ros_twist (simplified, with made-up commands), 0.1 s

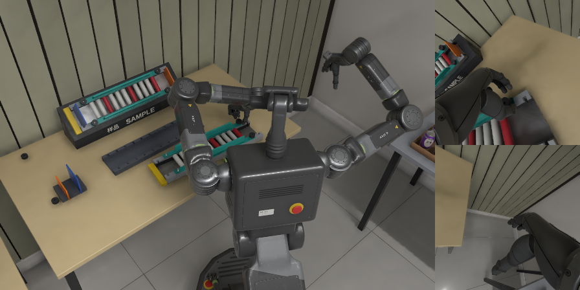R 473 -369 267, 0 0 -100, 100 0 0, 96, tips 15 -12 123, 21 106 124, 4 106 125, -13 107 122, -28 104 102. L 511 -16 57, 0 0 -100, -92 -39 0, 33, tips 15 -23 124, 24 -71 125, 6 -70 125, -10 -41 65, -22 -40 58. Base. Camera -791 372 1260, 69 -15 -71, -19 -98 3

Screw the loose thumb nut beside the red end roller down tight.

right_twist: {linear: {x: 0.000, y: 0.000, z: 0.000}, angular: {x: 0.00, y: 0.00, z: 0.00}}
right_gripper: {position: 0.096}
right_thumb: {thumb_x: 0.000, thumb_y: 0.000, thumb_z: 0.000}
right_index: {index_x: 0.000, index_y: 0.000, index_z: 0.000}
right_middle: {middle_x: 0.000, middle_y: 0.000, middle_z: 0.000}
right_ring: {ring_x: 0.000, ring_y: 0.000, ring_z: 0.000}
right_little: {little_x: 0.000, little_y: 0.000, little_z: 0.000}
left_twist: {linear: {x: -0.043, y: 0.021, z: 0.000}, angular: {x: 0.00, y: 0.00, z: 0.00}}
left_gripper: {position: 0.033}
left_thumb: {thumb_x: 0.000, thumb_y: 0.000, thumb_z: 0.000}
left_index: {index_x: 0.000, index_y: 0.000, index_z: 0.000}
left_middle: {middle_x: 0.000, middle_y: 0.000, middle_z: 0.000}
left_ring: {ring_x: 0.000, ring_y: 0.011, ring_z: 0.001}
left_little: {little_x: 0.000, little_y: 0.000, little_z: 0.000}
cmd_vel: {linear: {x: 0.000, y: 0.000}, angular: {z: 0.00}}
